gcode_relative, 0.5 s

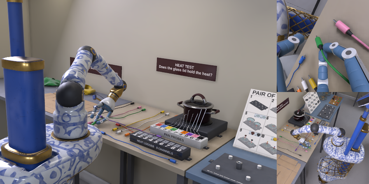R 411 132 30, -74 11 -67, 66 -11 -74, 27, tips 0 -47 147, 7 5 147, -7 4 147. Base. Camera -822 -814 590, 84 48 -24, 50 -87 4

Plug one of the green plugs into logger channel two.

G91 G1 X0.4 Y-0.1 Z1.7 A0.6 B3.8 C-0.1 S25.8
